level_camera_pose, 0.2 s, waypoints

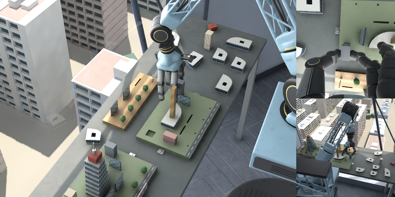R 120 1379 1420, 26 97 -3, -44 9 -89, 19, tips 0 -23 175, 30 95 176, 0 20 178, -30 95 176. Base. Camera 1466, 0 72 69, 100 0 0
R530845605526597497456509411019t500500500i500500500m500500500r500500500 B500500500

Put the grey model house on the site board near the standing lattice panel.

R530845605526597497454509411004t500507498m500488496
